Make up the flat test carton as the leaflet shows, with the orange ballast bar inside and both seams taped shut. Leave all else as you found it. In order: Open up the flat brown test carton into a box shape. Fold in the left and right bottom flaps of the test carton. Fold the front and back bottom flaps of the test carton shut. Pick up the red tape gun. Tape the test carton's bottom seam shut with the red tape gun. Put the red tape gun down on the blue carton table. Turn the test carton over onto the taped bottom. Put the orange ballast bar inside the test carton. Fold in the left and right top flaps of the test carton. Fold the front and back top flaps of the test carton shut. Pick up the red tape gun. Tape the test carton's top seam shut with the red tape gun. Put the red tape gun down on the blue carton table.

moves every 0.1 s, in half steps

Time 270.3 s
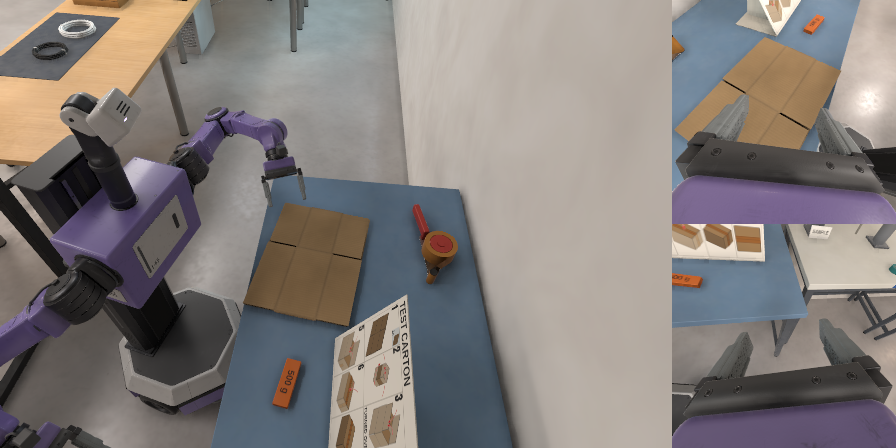C549 R408717275577557471487470406094e308733328 L482721458525560424403513478094e414720556

hold
R500498500 L500498500
R500490500e500490500 L500490500e500490500
R500478500e500478500 L500478500e500478500
R500466500e500464500 L500466500e500464500
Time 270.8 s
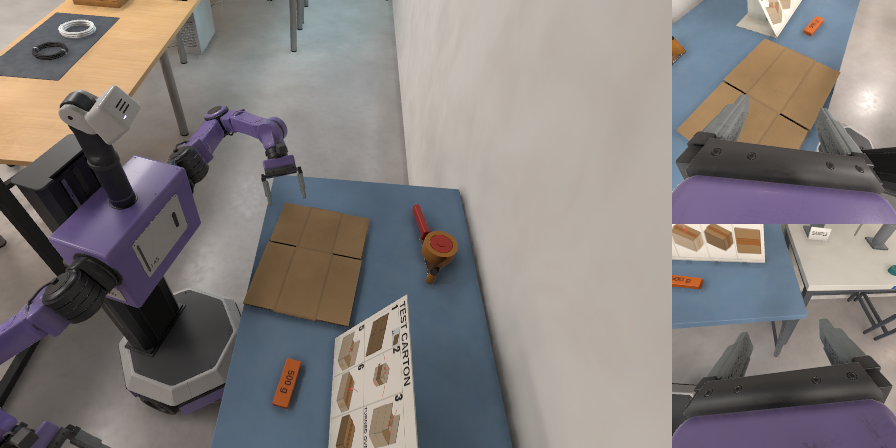C549 R408716275577557471487470406094e308732328 L482720458525560424403513478094e414719556

R500454500e500456500 L500454500e500456500
R500444500e502448498 L500444500e502448500
R500432500e502440494 L500434500e504442500
R500436500e502442496 L500436500e504444500
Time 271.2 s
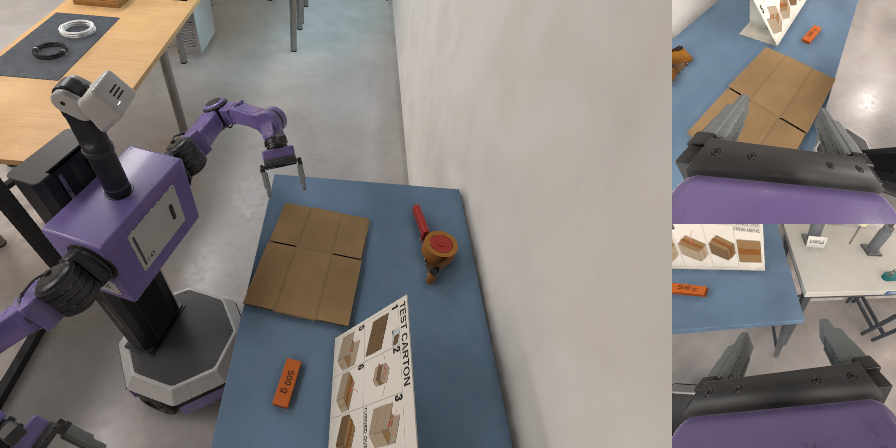C549 R408705275577557471487470406094e308723328 L482709458525560424403513478094e414711556

R500438500e500442496 L500438500e502444500
R500448500e500448500 L500446500e500448500
R500448500e500448500 L500448500e500448500
R500452500e500450502 L500450500e498450500
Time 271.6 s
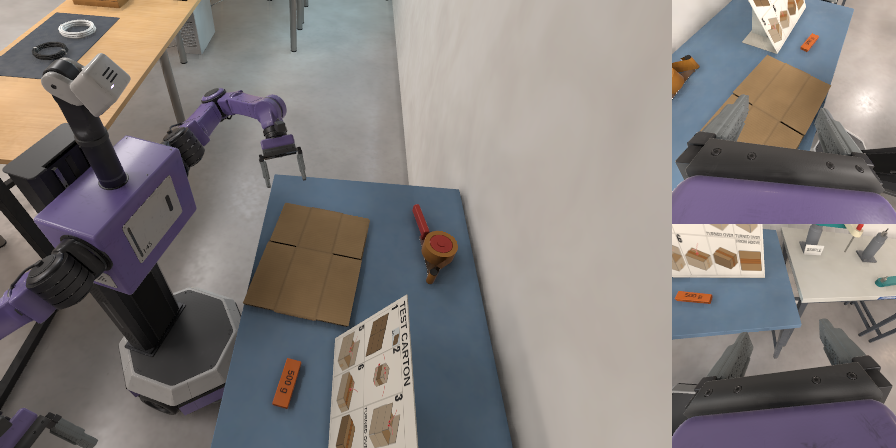C549 R408696275577557471487470406094e308714327 L482700458525560424403513478094e414701556

R500448500e500448502 L500448500e498446500
R500446500e500444502 L500446500e498444500
R500440500e500442500 L500442500e500442500
R500440500e500440500 L500442500e500442500
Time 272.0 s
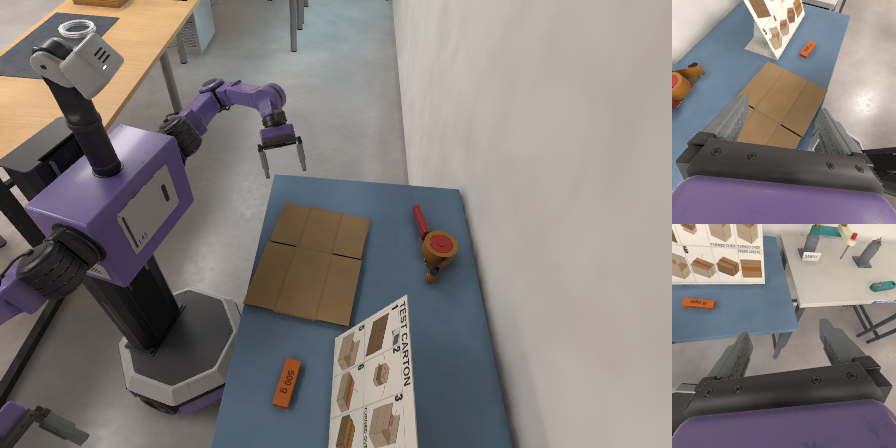C549 R408686275577557471487470406094e308705327 L482691458525560424403513478094e414692556

R500442500e500442500 L500442500e500442500
R500444500e498444500 L500444500e498442500
R500446500e500446500 L500446500e500446500
R500446500e500446500 L500446500e500446500
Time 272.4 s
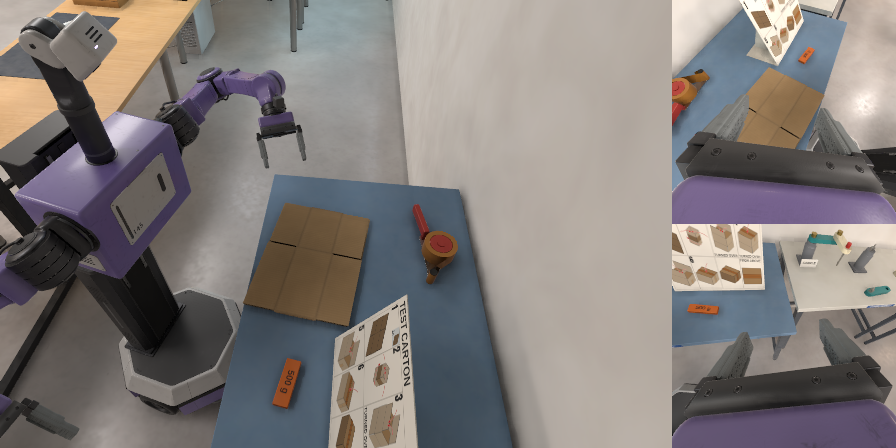C549 R408677275577557471487470406094e308695327 L482681458525560424403513478094e414682556

R500446500e500446500 L500444500e500446500
R500446500e500446500 L500446500e500446500
R500448500e500448500 L500448500e500448500
R500448500e500448500 L500450500e500448500
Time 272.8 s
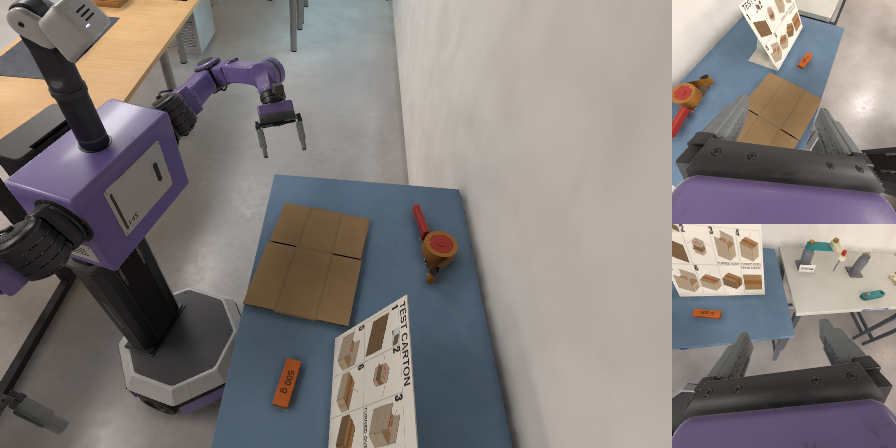C549 R408668275577557471487470406094e308686327 L482672458525560424403513478094e414673556

R500452500e500450502 L500452500e498448500
R500458500e498450506 L500458500e494448500
R500468500e496460508 L500468500e494458500
R500480502 L500480500
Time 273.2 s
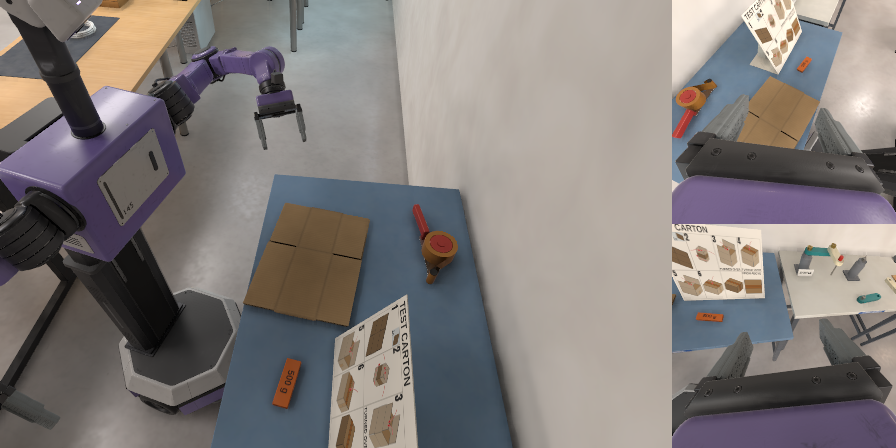C549 R408661275577557471487470406094e308678328 L482665458525560424403513478094e414665556

hold
hold
L500498500
hold
hold
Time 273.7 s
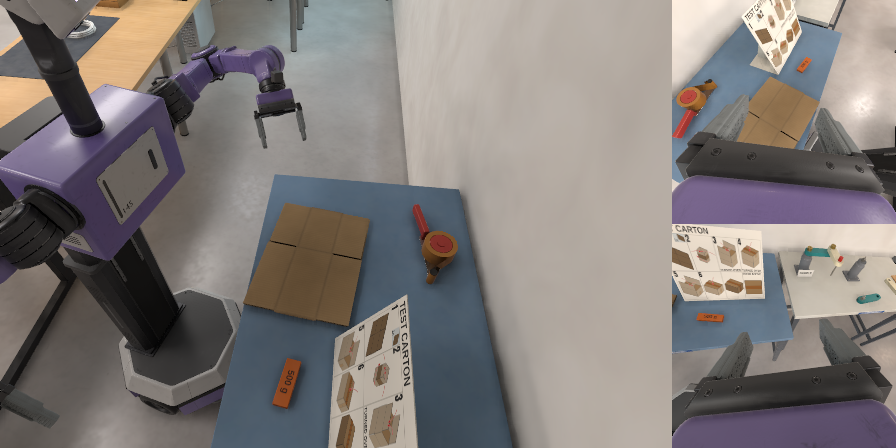C549 R408660276577557471487470406094e308676328 L482665458525560424403513478094e414664556

R549500509506498496500 L515508483507488516500
R599500520514496493500 L530516464514476529500
R640500532517496491500 L545524447518464539500
R651502539520496493500 L550528441520458539500
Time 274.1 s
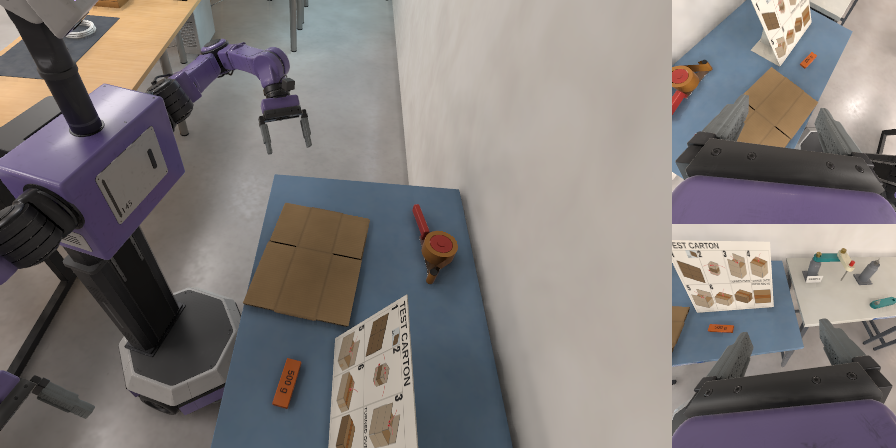C549 R424660279579556477488477403094e313674320 L487667452525569432406499465094e423658554

R647502551518494493500 L549526443520454533500
R640500562518494493500 L545522447522450529500
R635502572516494493500 L545518449521446521500
R631506578516496495500 L547518447519444517500
